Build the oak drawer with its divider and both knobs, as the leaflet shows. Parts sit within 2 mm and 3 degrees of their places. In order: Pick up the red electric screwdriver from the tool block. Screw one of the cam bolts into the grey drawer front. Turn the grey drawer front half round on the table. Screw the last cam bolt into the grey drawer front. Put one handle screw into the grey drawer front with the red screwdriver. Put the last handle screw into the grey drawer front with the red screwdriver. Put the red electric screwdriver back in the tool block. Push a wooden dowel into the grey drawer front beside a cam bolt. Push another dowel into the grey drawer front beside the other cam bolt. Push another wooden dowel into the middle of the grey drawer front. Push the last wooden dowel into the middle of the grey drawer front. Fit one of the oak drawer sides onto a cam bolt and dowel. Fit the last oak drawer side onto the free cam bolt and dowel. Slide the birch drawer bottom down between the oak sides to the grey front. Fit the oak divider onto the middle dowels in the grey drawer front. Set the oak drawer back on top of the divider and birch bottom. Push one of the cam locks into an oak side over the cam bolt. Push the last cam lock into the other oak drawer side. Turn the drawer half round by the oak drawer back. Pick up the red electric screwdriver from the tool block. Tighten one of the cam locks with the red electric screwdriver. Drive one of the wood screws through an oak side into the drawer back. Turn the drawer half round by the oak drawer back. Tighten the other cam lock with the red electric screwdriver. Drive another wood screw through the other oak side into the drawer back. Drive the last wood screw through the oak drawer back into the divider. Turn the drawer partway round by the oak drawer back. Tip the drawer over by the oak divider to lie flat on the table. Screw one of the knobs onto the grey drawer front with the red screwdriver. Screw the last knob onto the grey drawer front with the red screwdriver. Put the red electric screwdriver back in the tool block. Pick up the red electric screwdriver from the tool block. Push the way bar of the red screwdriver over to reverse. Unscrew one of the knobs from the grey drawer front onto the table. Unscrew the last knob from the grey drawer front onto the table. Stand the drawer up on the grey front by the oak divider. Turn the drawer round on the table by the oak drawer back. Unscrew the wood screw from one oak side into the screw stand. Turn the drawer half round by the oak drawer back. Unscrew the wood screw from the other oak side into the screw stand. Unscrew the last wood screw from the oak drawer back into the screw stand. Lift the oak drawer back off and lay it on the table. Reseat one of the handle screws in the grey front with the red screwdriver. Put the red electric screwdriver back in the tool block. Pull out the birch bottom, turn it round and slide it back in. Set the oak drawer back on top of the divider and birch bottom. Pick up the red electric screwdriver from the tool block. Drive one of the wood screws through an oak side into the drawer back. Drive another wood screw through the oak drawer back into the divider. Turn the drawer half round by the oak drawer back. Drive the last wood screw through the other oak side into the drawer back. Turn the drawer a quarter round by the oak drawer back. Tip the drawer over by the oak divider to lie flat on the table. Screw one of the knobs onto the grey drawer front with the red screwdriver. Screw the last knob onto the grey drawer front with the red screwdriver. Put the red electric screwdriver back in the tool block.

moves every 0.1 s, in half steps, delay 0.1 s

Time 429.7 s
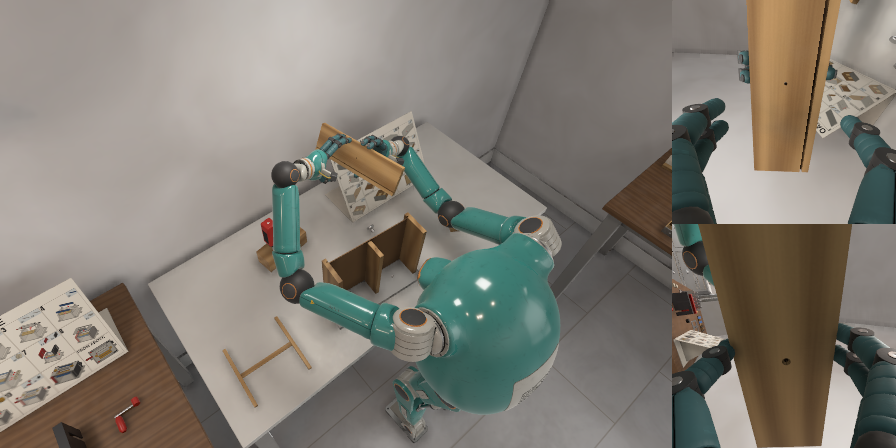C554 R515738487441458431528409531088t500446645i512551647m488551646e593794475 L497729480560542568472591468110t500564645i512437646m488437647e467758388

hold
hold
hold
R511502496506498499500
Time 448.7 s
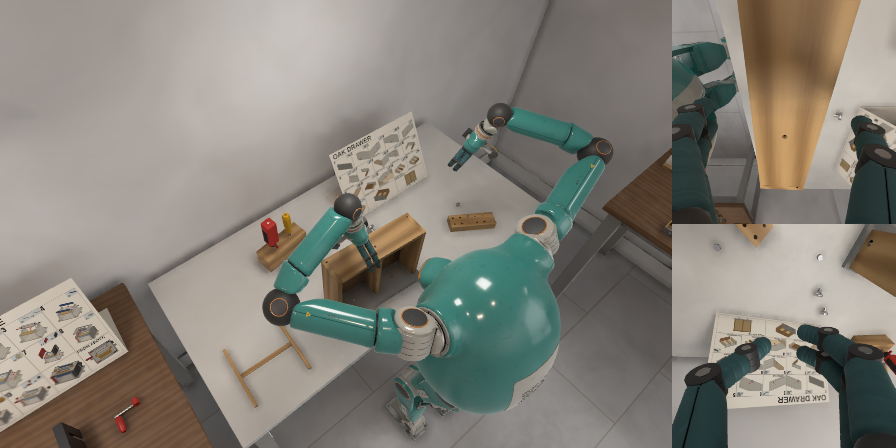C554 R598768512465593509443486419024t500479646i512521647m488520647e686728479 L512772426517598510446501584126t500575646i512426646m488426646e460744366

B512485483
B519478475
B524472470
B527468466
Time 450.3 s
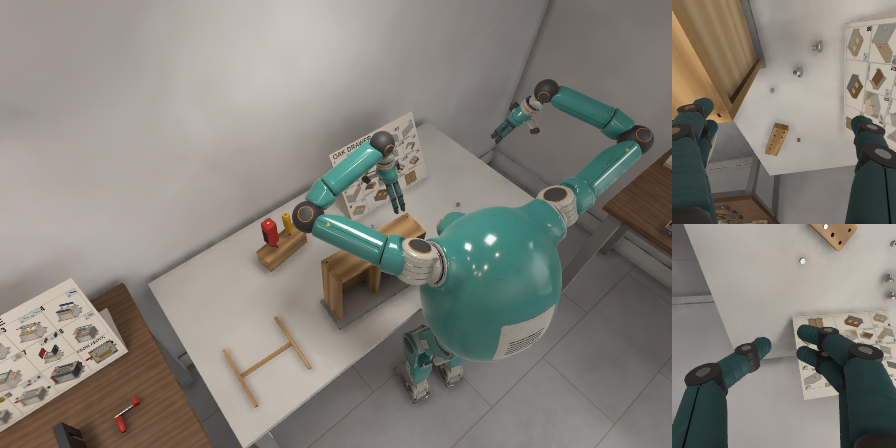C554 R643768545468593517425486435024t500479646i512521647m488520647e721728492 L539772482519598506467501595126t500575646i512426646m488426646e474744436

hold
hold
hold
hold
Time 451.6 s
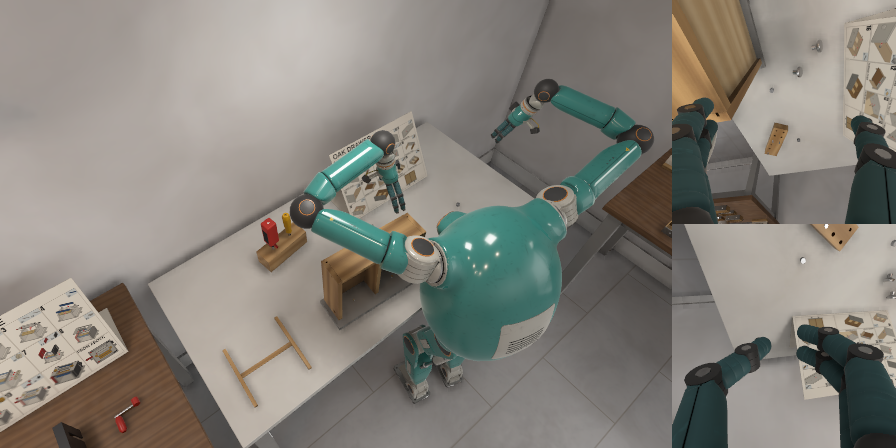C554 R643768545468593517425486435024t500479646i512521647m488520647e721728492 L539772483518598506467501595126t500575646i512426646m488426646e474729429

Le509454479
Le510456482
Le510458482
Le513460487
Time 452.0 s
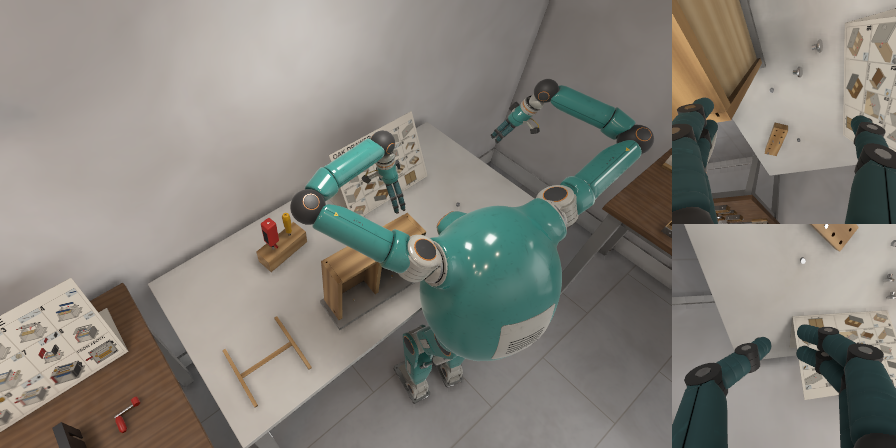C554 R643768545468593517425486435024t500479646i512521647m488520647e721728492 L539772483519598506467500595126t500575646i512426646m488426646e476719425

Le515460487
Le516458485
Le516460485
Le517462490
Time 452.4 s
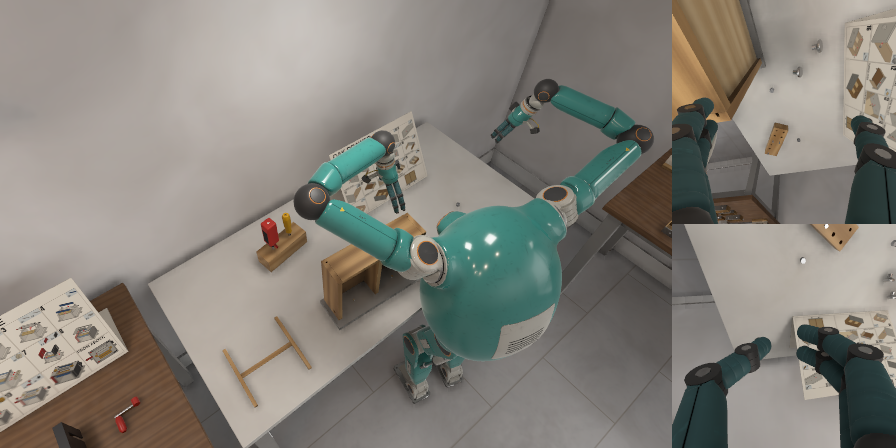C554 R643768545468593517425486435024t500479646i512521647m488520647e721728492 L539772483518598506467501595126t500575646i512426646m488426646e479711422

L501498504502502500500t500493500i500507500m500507500e518466494
L501502521507504504500t500488500i500512500m500512500e513484507
L504502544518506510500t500489500i500512500m500512500
L506504571531510517500t500491500i500511500m500511500
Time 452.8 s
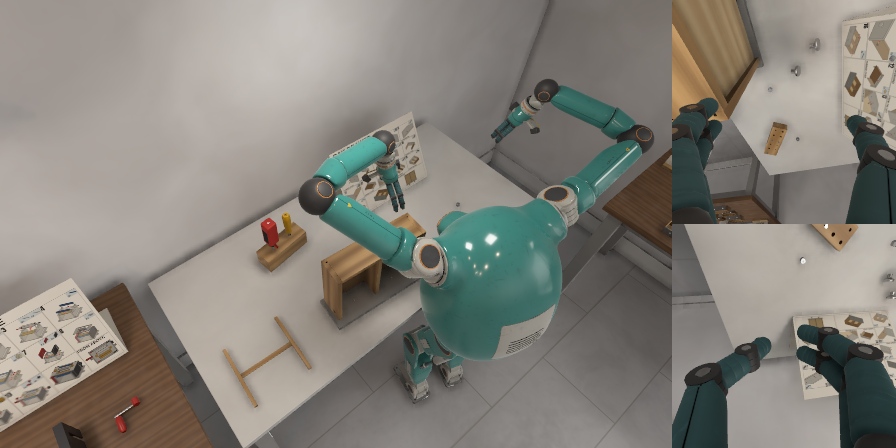C554 R643768545468593517425486435024t500479646i512521647m488520647e721728492 L539772484518598508469498595118t500568646i512433647m488433647e483704421

L511498595542514522500t500493500i500511500m500511500
L514502608549516526500t500494499i500512500m500512500e532484549
L520498609553520529500t500494499i500511500m500511500e536480549
L529488603553524529500t500494499i500512496m500512496
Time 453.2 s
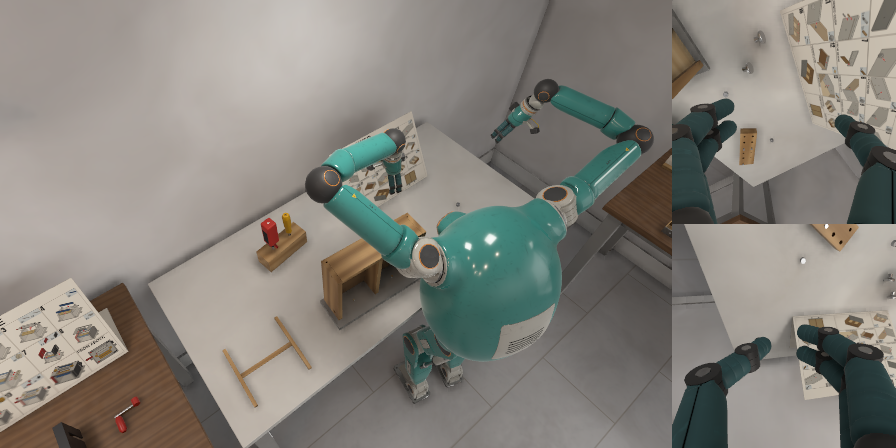C554 R643768545468593517425486435024t500479646i512521647m488520647e720728492 L541772504505594534480468592094t500558646i512447647m488447647e488702430

L538478593553526529500t500492500i500512492m500512492
L546468585553528529500t500492500i500513486m500513486
L551466573548530530500t500491497i500511487m500512487
L556464569547532529500t500491494i500510492m500510492
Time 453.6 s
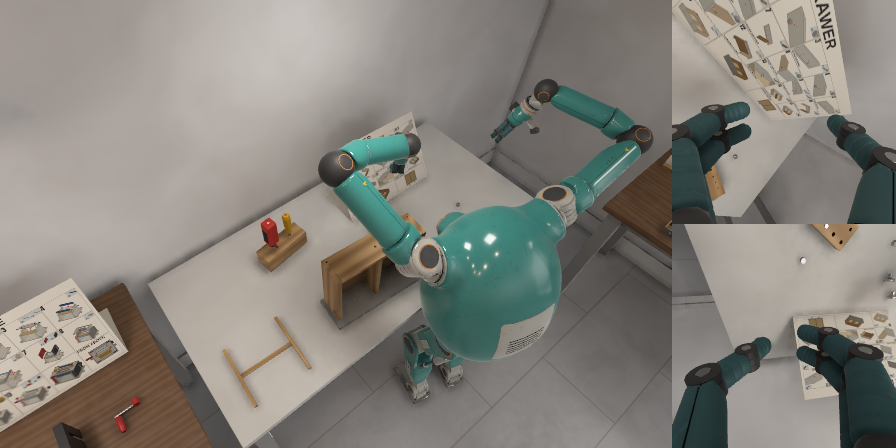C554 R643768545468593517425486435024t500479646i512521647m488520647e720728492 L547769523496578563503437578072t500551645i512461641m488461641e496700441

L564462560547534529500t500491491i500510497m500510497
L576464544547536529500t500487487i500511499m500511499
L583464530545538529500t500489490i500506500m500506500
L585464522543538528500t500491494i500505500m500505500
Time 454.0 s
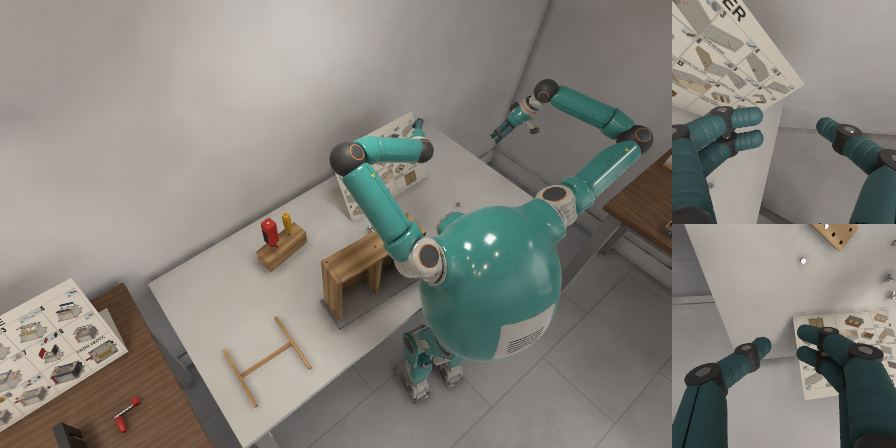C554 R643768545468593517425486435024t500479646i512521647m488520647e720728492 L562759538502548588539419543043t500536636i512476631m488476631e503701450

L585464516540538530500t500494498i500503500m500503500
L586470508540540530500t500495500
L589476498538542531500t500495500
L592488483537542533500t500496499i500501499m500501499
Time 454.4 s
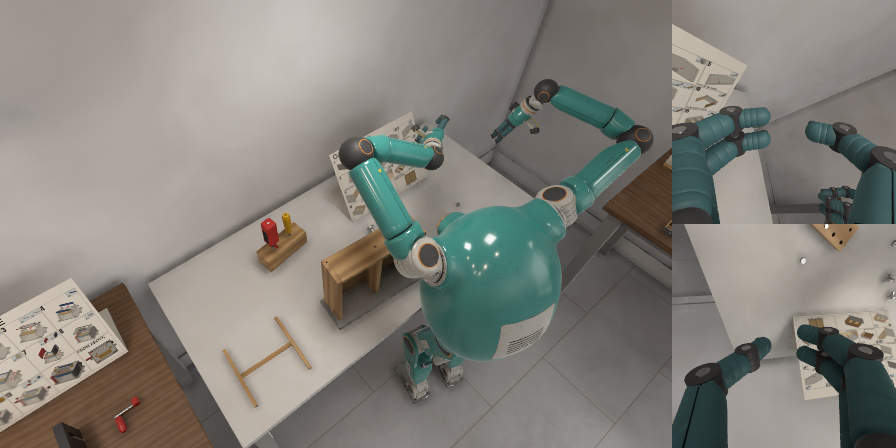C554 R643768545468593517425486435024t500479646i512521647m488520647e720728492 L581751541521522595564423504028t500526630i512481631m488481631e508704458

L596494469537542533500t500492496i500505497m500505497
L593498464534542531500t500495500i500501500m500501500
L591500462533542532500t500495498i500504499m500504499e528506519
L586508458533542532500t500501502i500498502m500498502e529504517
